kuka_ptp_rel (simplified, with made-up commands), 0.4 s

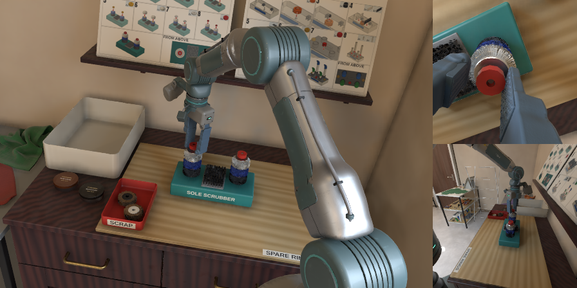R joints -25 49 75 1 54 70, 649 288 172, 4 4 -100, 71 70 5, 37. Torso joints 329. Camera -409 270 855, 84 -5 -54, 1 -99 11

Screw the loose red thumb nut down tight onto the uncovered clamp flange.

PTP_REL {A1 -0.40, A2 0.23, A3 -0.54, A4 0.94, A5 0.90, A6 -27.03}
